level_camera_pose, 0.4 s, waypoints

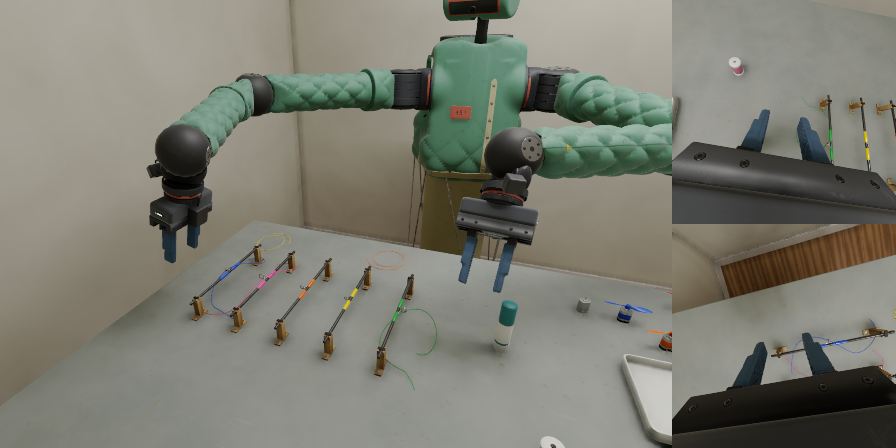R -312 369 653, -25 96 10, 39 0 92, 50. L 216 344 492, -32 79 -53, -86 0 51, 40. Camera 1304, -1 44 90, 100 2 0
R422592413475596510539500592050 L554586373468579447414500551040

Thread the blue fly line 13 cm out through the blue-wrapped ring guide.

R412589426470595504512500599050
